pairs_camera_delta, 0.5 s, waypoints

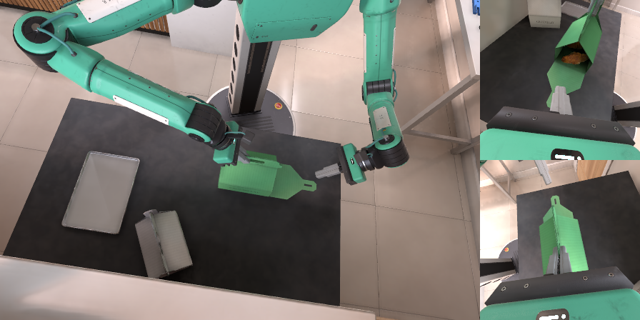R 16 -5 829, 49 40 77, -15 91 -38, 2. L 249 44 884, -80 33 50, -14 -92 38, 0. Base. Camera 961, 9 -37 -93

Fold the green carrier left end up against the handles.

R: position x=+1 y=-1 z=-3 rotation rx=+0.0 ry=+0.1 rz=-0.1 grip=-2 | L: position x=+55 y=+41 z=+70 rotation rx=+0.1 ry=-11.7 rz=-8.4 grip=+1 | base forward=+0 left=+0 turn_left=+0.0
